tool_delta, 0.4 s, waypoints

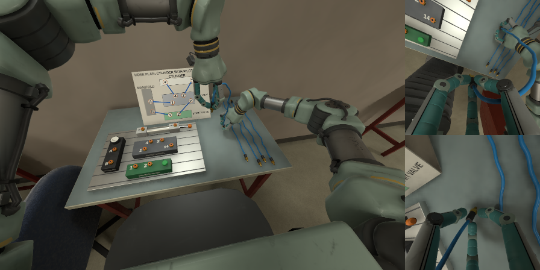R 130 552 566, -34 91 23, 67 40 -62, 24, tips 0 -20 146, 17 10 147, -18 10 147. L 32 263 371, 14 99 2, 41 -7 91, 8, tips 0 12 146, 10 -6 146, -10 -6 146. Base. Head -10 48. Camera 586, 0 75 67, 100 0 0

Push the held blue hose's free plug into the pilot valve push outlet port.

R501500500500500500484t500508500i492495500m507496500 L500500500500500500492t500489494i487507492m513507492 B500500500
